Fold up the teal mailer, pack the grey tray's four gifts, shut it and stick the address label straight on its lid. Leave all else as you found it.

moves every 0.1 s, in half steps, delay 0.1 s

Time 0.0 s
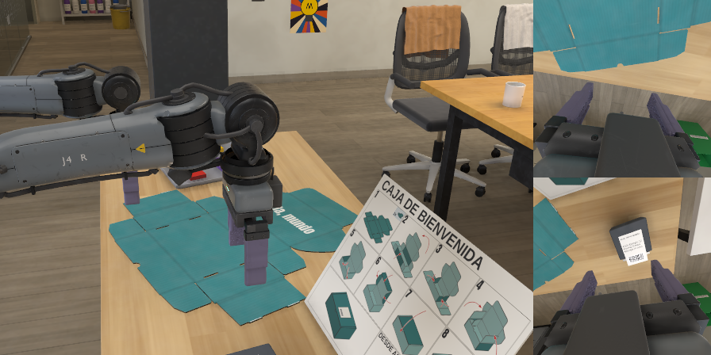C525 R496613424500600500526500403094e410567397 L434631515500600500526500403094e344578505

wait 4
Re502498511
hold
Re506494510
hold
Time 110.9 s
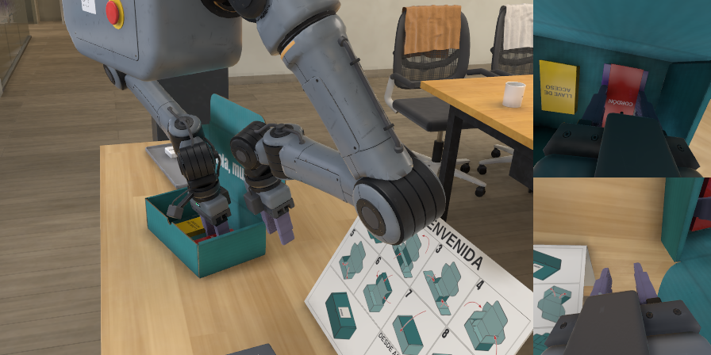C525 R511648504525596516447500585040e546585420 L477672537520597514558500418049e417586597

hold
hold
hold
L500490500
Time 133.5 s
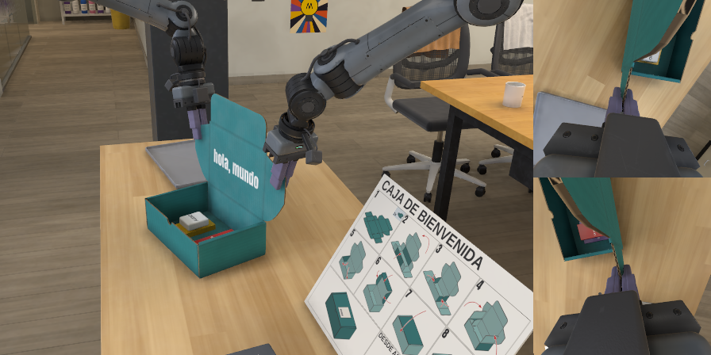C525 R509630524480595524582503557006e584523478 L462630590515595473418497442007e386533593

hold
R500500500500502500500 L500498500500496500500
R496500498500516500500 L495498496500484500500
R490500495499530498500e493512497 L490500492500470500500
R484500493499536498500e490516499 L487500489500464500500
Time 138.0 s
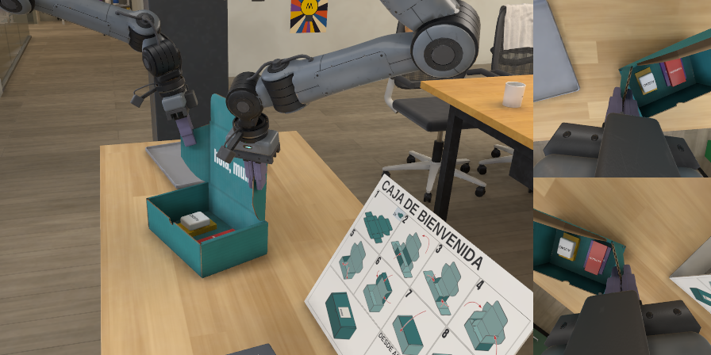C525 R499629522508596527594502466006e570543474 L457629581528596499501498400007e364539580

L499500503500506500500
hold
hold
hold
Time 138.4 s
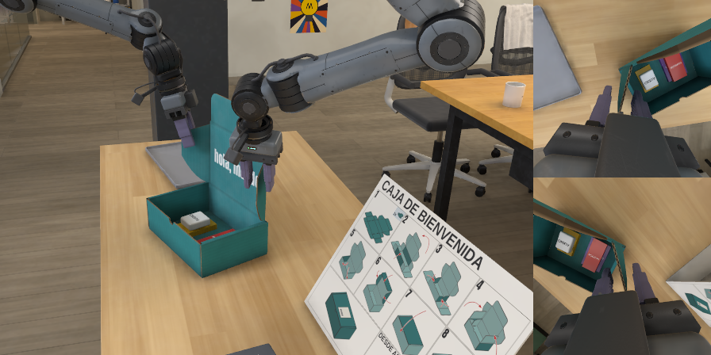C525 R499630522507596528596502472035e572541475 L457629581528596497495498400036e365538581

R499496498 L500496500
R500476493500496500500 L492476502500504500500
R501454486500492500500 L485454507500508500500
R501444483500492500500 L485446509500508500500
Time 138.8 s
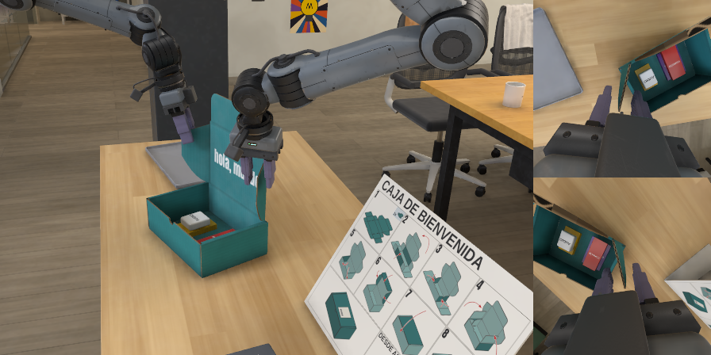C525 R499626521506596528596502473035e573540474 L456626582528596496493498400036e364537581

R500448484500492500500 L485450507500508500500
R501470490 L490470503
R501492497502498499500
L500500500
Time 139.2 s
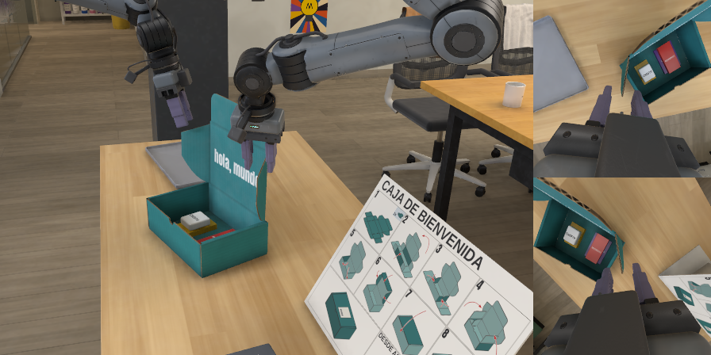C525 R499617518505596528597502478035e576536469 L453617583528596495489498401036e361532584

hold
R499500498
hold
hold
R499488498496482500540 L498484504496514493500
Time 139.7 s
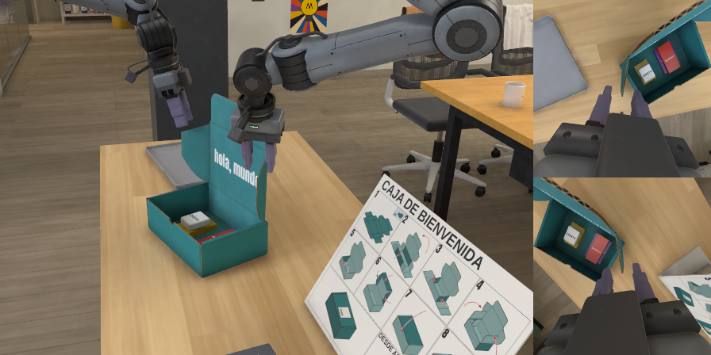C525 R499617518505596529598502478035e576535471 L453617583528596495489498401036e361532584

R501476497493464500500e479518431 L494468506491528485500
R508478490491456496500e479520447 L494462506489534481500
R514480489492450495500e485514476 L503458505488538480500
R523490484491446496500e501498497 L512454504486540478500
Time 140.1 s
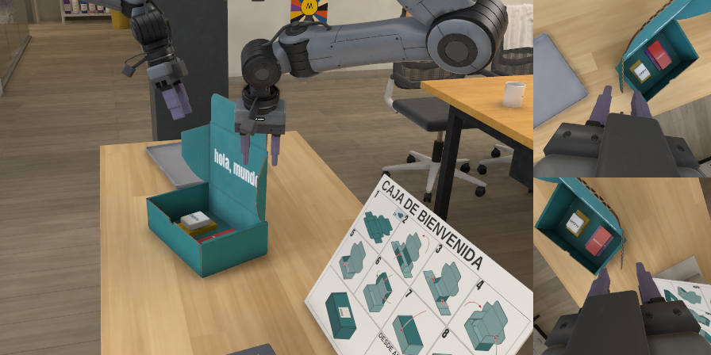C525 R500613517499597525600500501054e573538461 L452611584535592484472495404036e357527585

R533504489490444495500e516484511 L522454501485540479500
R546520502490444495500 L531458497485542479500
R563536518488446496500 L541460494486542478500
R560536522492458498500 L550462493486540478500
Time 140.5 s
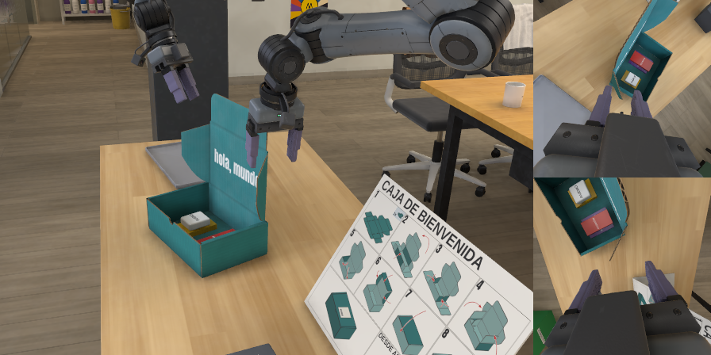C525 R507614516494598517591499542075e576535462 L457601584542583463442492419036e360525589

R532518514497480499500 L557464493486540478500
R508504502 L550474493489534481500
R500500500500500500500 L526488496
L506498499497504499500
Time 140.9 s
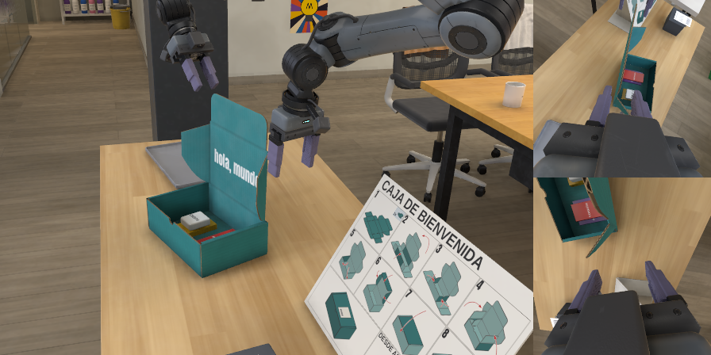C525 R515618519492599512581500559075e578533463 L468594583540572443420497440036e374526595

hold
hold
L510522482
L523542465
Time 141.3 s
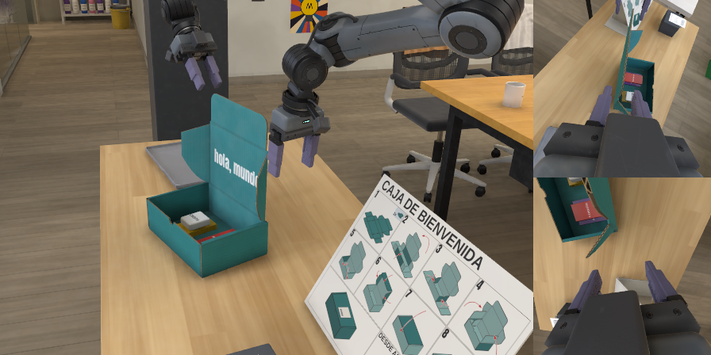C525 R515618519492599512581500559075e578532463 L469594582540571441419497441036e376526595

L530550456
L527546463502500499464
R498500501 L514528477
hold
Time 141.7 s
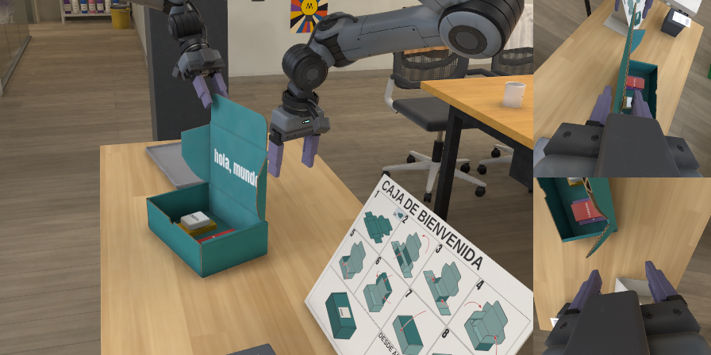C525 R515618519492599512581500559075e578533463 L474603574540571441419497441036e380532593

hold
hold
hold
hold
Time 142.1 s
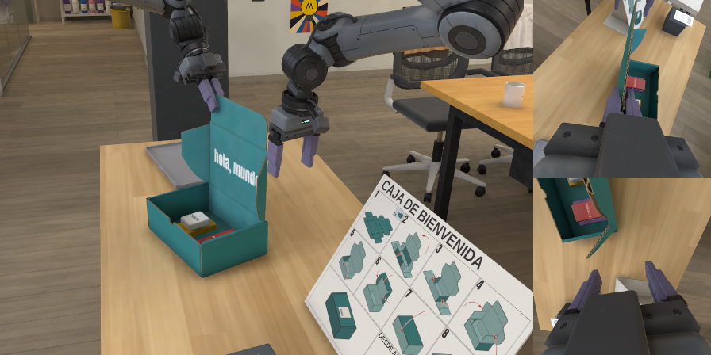C525 R515618519492599512581500559075e578533463 L475605573540571442419497441007e380533592

hold
L499500498502500496500
L492502495516500476500
L484504489530500456500
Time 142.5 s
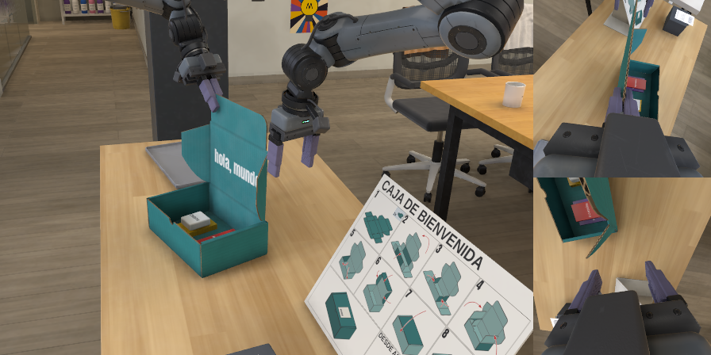C525 R515618519492599512581500559075e578533463 L475605573542571444419502442007e380533592

L477506486536500448500
L481510488538500447500
L486514488537500445500
L487518489539500446500e434496449
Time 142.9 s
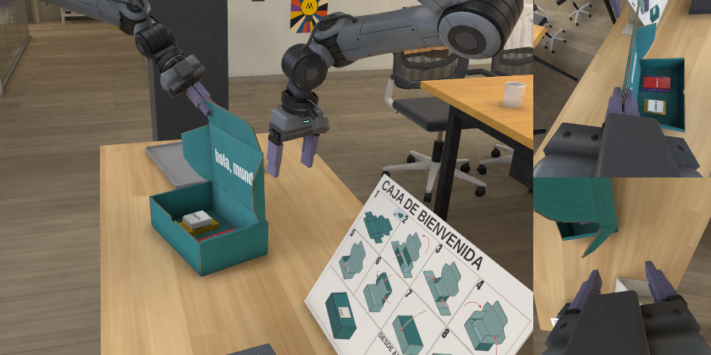C525 R515618519492599512581500559075e578533463 L470605570568563462428546448007e358532582

L487520489539498446500
L489522490538498447500
L490524492539498448500
L494526494539498448500
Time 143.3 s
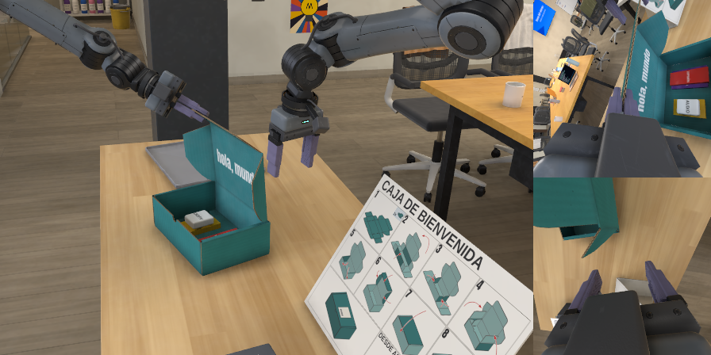C525 R515618519492599512581500559075e578533463 L467609568589539477455584468007e347533571

L497528495538498447500
L498528497538500447500
L499528498537500449500
L502526499535498453500
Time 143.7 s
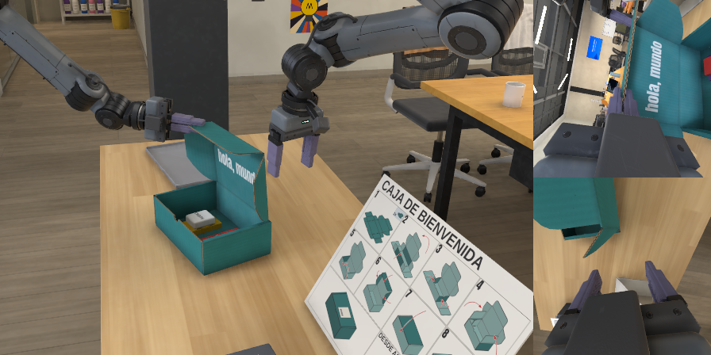C525 R515618519492599512581500559075e578533463 L466614567598505483494600495007e351543563

L502516499522498470500
L502504499505500492500
L501494502489500516500
L501486502477500535500
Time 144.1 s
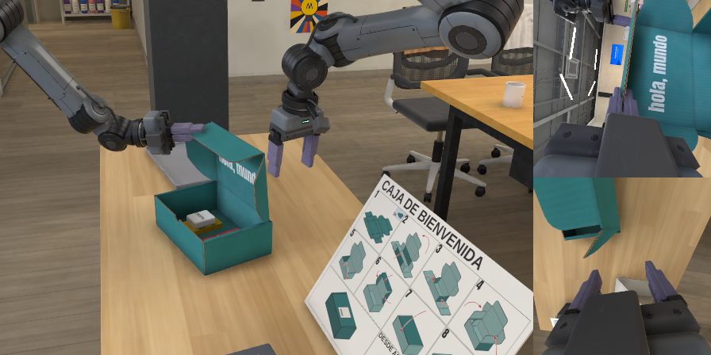C525 R515618519492599512581500559075e578533463 L466616567598492484509599506007e359550559

L498484501471500541500
L501482502469500542500
L502482503469500542500
L502484503471500541500
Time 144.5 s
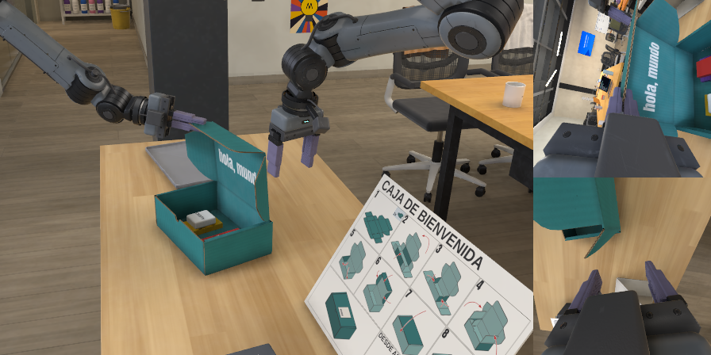C525 R515618519492599512581500559075e578533463 L467612567597520483477596484007e349541563

L505484504471500541500
L508486505472500538529
L505492504481500523500
hold
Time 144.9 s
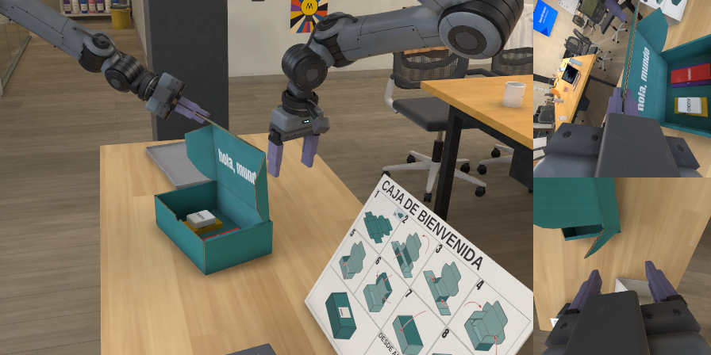C525 R515618519492599512581500559075e578533463 L468609568587543477451580466007e347534570

hold
hold
hold
hold
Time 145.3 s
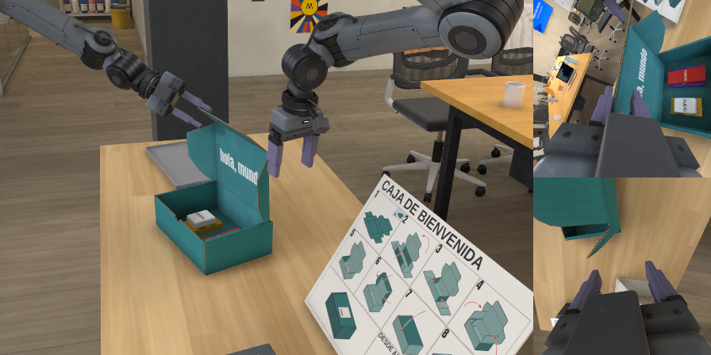C525 R515618519492599512581500559075e578533463 L468609568587544476450579464036e347533570

hold
L496498500
L475484508497500502500
L452472517496500505500
L443466521497500507500
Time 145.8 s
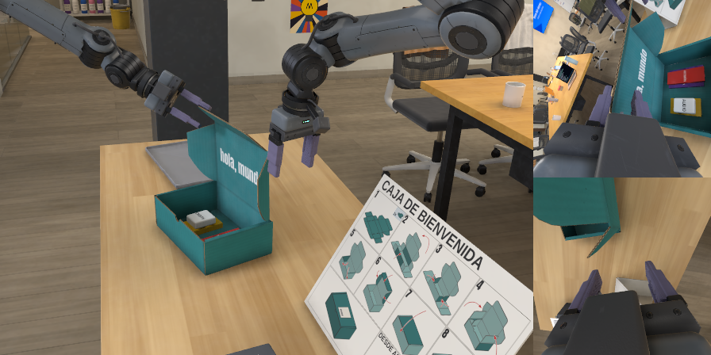C525 R515618519492599512581500559075e578533463 L466607569587544476450578463036e345531571

L447468516496500505500
L469480510
hold
hold
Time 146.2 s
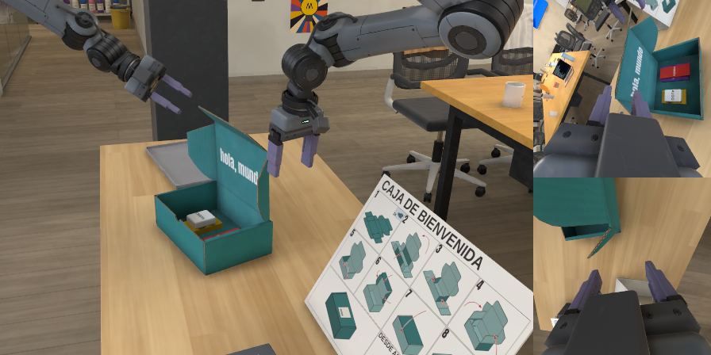C525 R514618519492599512581500559075e578533463 L455601573585546475447576462036e338521571

hold
L504504526500496523540
L509510549502490546500
L514514557502488553500
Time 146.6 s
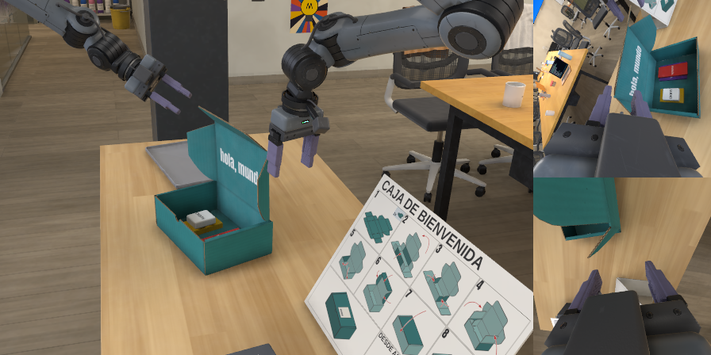C525 R514618518492599512581500559075e578533463 L455602574582552476443572461036e339521572

L513524553500488554500
L515530552503488555500e576524552
L516536549503488555500e593528556
L517540543502488553500e608530554
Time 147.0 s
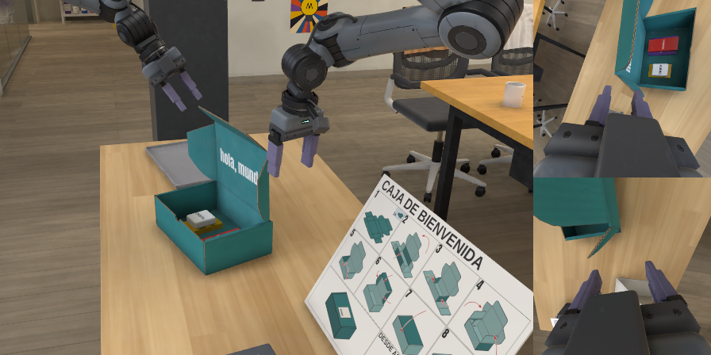C525 R515618519492599512581500559075e578533463 L458607586556581483423545455044e351525582

L516544537502488553500
L513546532503488555500
L510542524502488553500e634510535
L506526513501494532500e588498521
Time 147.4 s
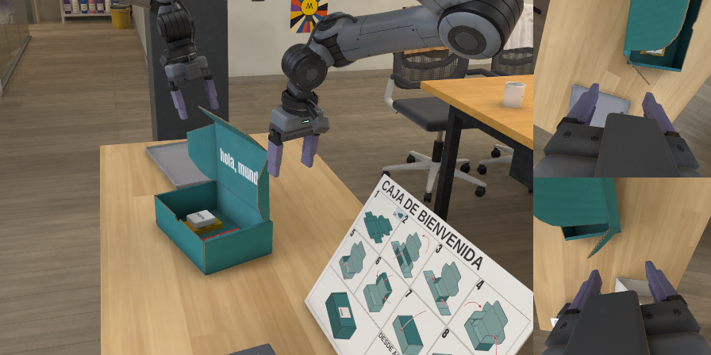C525 R515618519492599512581499559075e578533463 L461616595521597488416512447076e376531592

L502508503500498512500
hold
hold
hold
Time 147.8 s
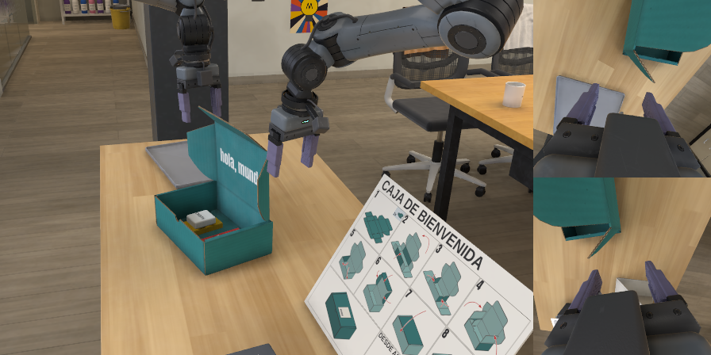C525 R514618519492599512581500559075e578532463 L462619597507599488417500445076e387530595

hold
R497532502500504500500 L502530492
R492560507500510500500 L506554482
R483544510505506504500 L507542473495500496500
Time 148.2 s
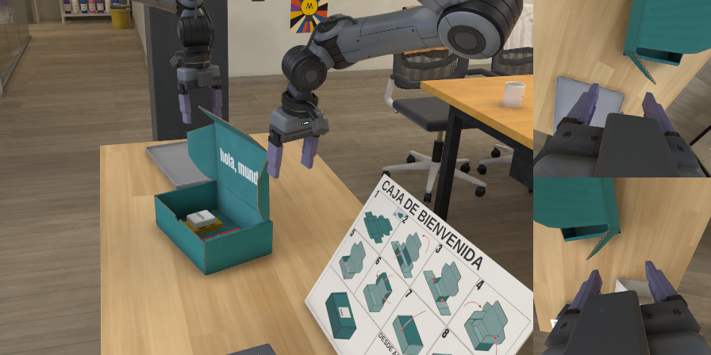C525 R515621519492599512582499558075e577533463 L462622597507599488417500445076e388531594

R476514519510502505500 L509514473490500492500
R478502518510500505500 L508502474491500494500
R475500513 L505500474493500497500
R475500513504500502500 L505500474495500496500
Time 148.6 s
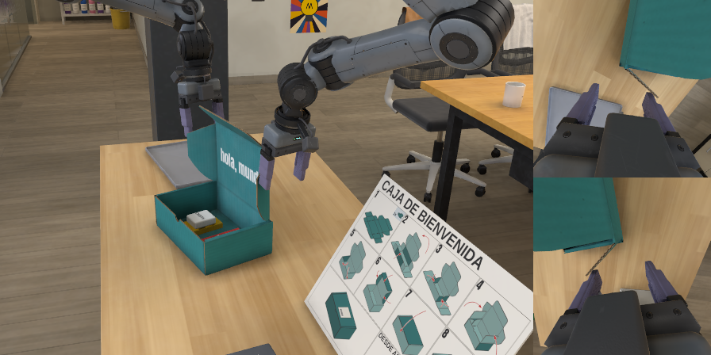C525 R510627522489598517583499555075e575536461 L464627591511598483417500445076e388535592

R474500518505500504500 L504500476495500496500
R477500521505500504500 L507500477496500498500
R480500521505498501500 L512500477496502498500
R480498524506484499500 L514498473499516494500
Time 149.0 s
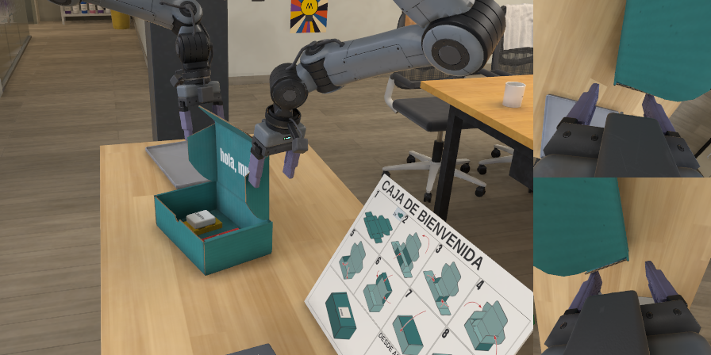C525 R505627526487597520583500556075e573539463 L465627585513597480416500445076e387536591

R478496525506468494500 L514498468502532492500
R480496524506458491500e498508539 L514496473505542490500
R484496519506458491500e501502537 L512496477505542490500
R490496511504474495500 L506498487503526493500
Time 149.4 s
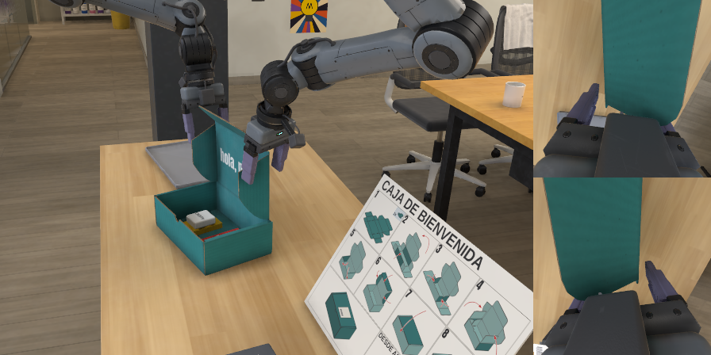C525 R500627531486597521569494572075e571541469 L468627579514597479407506464076e389536591

hold
hold
R500500500 L500500500500500500500
hold
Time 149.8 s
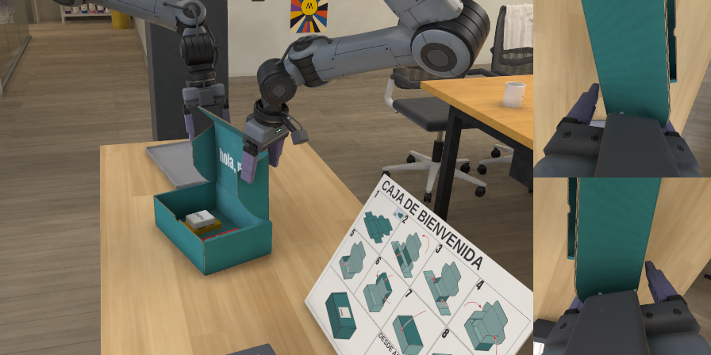C525 R499626532486597522560491579075e571542472 L469626578514597478403509476076e389536591

R492504498502492499500 L495504491502508499500
R476510496504478495500 L486510481504522495500
R466520490503476493500 L476520472503522493500
R465530484502488496500 L470532474501512497500
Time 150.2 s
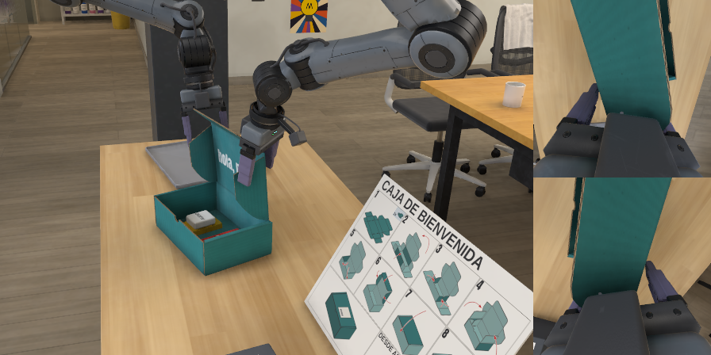C525 R496628531486597522551488585076e570542473 L467628575514597479402512486076e388536591

R470540481 L470540478
R473546479 L472546482
R478550483499500498500 L472550484503498501500
R483548484493500497500 L477550488506498506500
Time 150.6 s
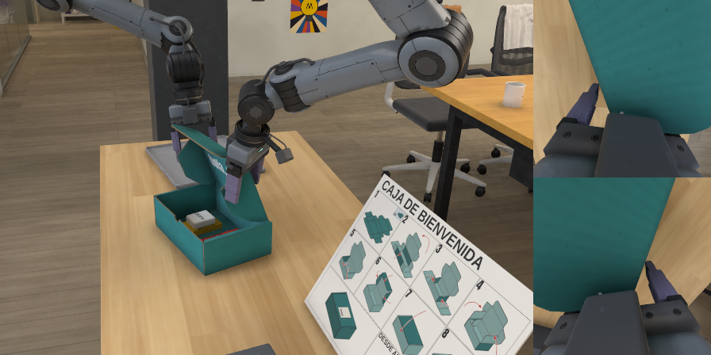C525 R489637527487597522548487587076e566546473 L461637571514597479401512489076e383539588

R489544486491502496500 L481546495509500506500
R495538489490502495500 L487542501510500508500
R499534487489500493500 L485538502510500508500
R501532483489500493500 L484532505511500507500
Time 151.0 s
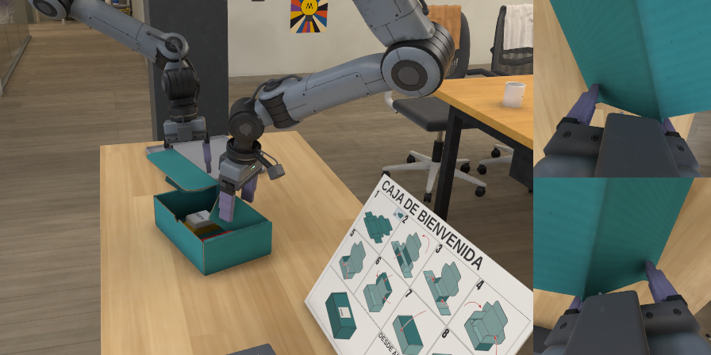C525 R487646524490598515548491587076e561551475 L457646570510598484401509490076e383542585

R499528482491500494500 L483530506512500509500
R496526486491500494500 L485526502510498508500
R499504491492500495500 L490506503507498508500
R506470494e504498495 L496472509
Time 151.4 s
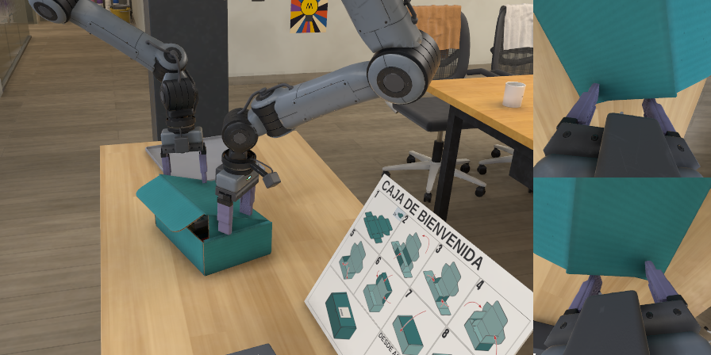C525 R487651521495599509548494588076e556554476 L454651570506599491401505490076e385544583

R513446494e517490485 L500446516
R520438490e519488477 L496438524
R521436473498500501500e522484468 L486436532
R531434458 L475434543500500500500
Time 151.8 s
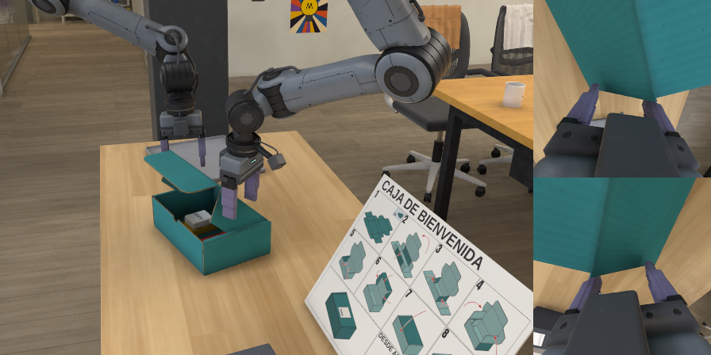C525 R490640519496600508548495588075e558552473 L453640574505600493401504490076e382540586

R527450460 L476448541
R514476480 L486476520
hold
hold
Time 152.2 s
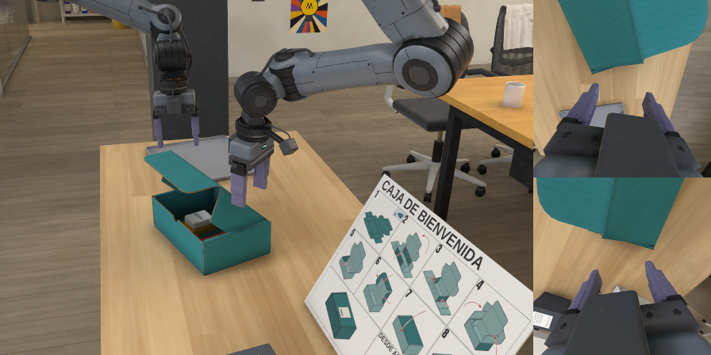C525 R494631513495600508548495588075e564548466 L449631581505600493401504490076e377534590

hold
R513498548495512503460 L478470476501494502460
R526496597487524506460e463530570 L457440449501486502460e453476500
R517504616484528508460e471518609 L444438438504484502460
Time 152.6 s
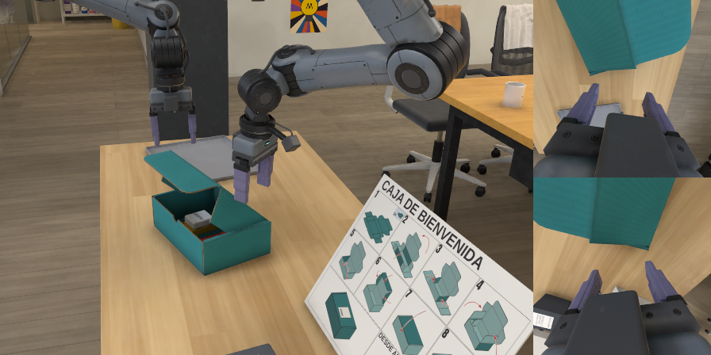C525 R496631520494600505553499585075e562550468 L446626576505600493401504487076e375533590

R505514616482528509500e485494633 L445450426502484503500
R485522610482530509500e477484636 L447466413499484503500
R459526602483532510460e449496613 L448478410501484502460
R424528572483534510460e423514582 L449492405502482503460
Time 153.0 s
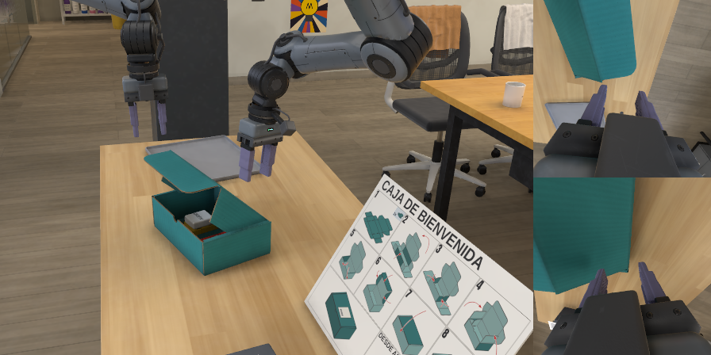C525 R495634545487599494571513570047e556550495 L434616560504600496403503474043e364530588

R408526537482532509460 L456506400502482503464
R438516514489520505500 L467522400502482503500
R479504504 L479536405502480503500
L504552414501480502500
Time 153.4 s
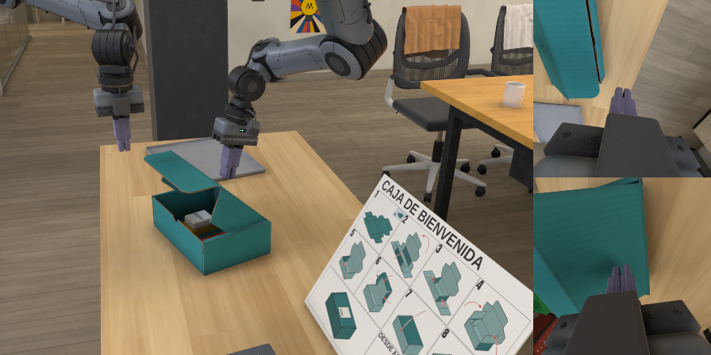C525 R480639552480597486581524553000e540553508 L425619538502600498408501461000e361536580

L521564426501480502500
L540572447502480503500
L555570467503482501500
R503500501 L540542485502490499500
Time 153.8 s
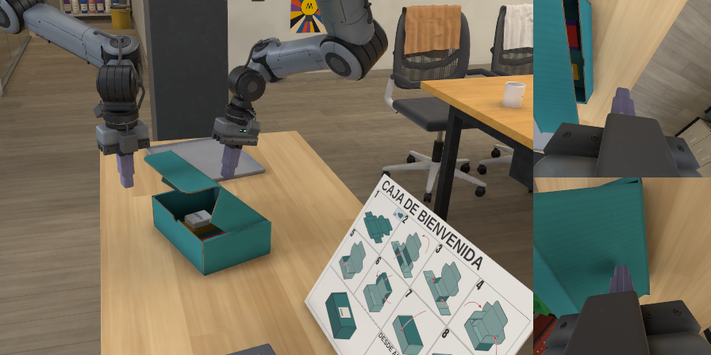C525 R480639552480597487581524553000e540553508 L432634524500600500415500447000e367548571

hold
hold
L500498500
L502500499
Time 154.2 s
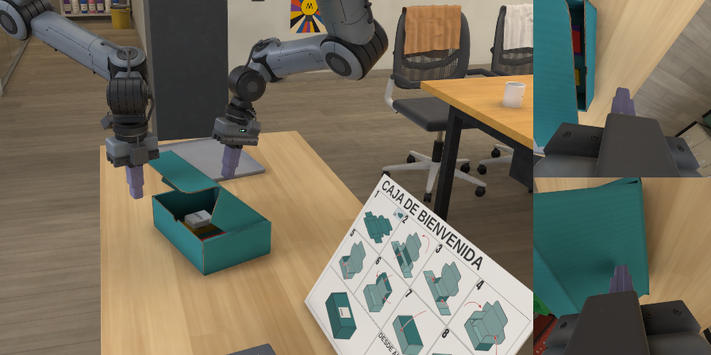C525 R480639552480597487581524554000e540553508 L435637523500600500417500445000e371551569

hold
R497508499 L501506502
R492520498 L501518502
R488526496500498500500 L501526502
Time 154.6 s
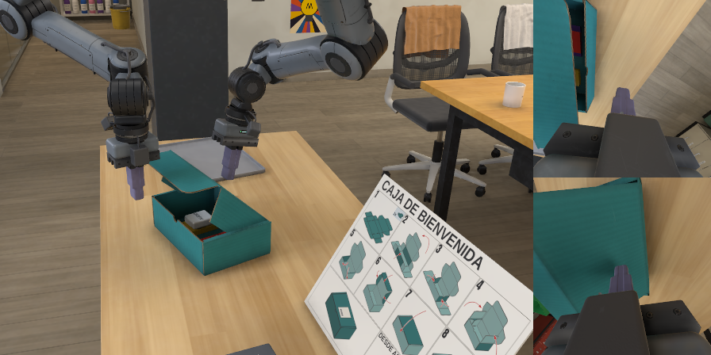C525 R480640552480597487581524553000e540553508 L435638523500600500417500445000e372551569

R487528494 L501528502
R489526493 L503528501500498500500e517502508
R490524492 L503528501
R491524494 L501528502
